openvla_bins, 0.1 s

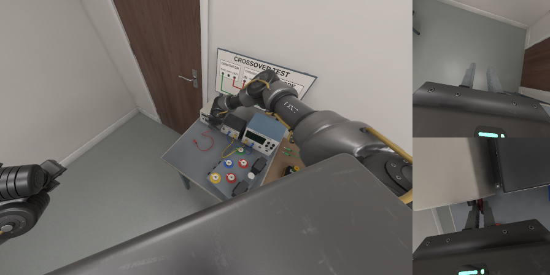R 45 -81 932, -4 14 99, 79 60 -5, 11. L -539 141 480, -52 20 83, 52 -69 49, 26. Base. Camera 1623, 0 -57 -82

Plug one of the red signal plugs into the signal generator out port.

128 128 128 131 131 128 1 128 128 128 128 128 128 61 128 128 128
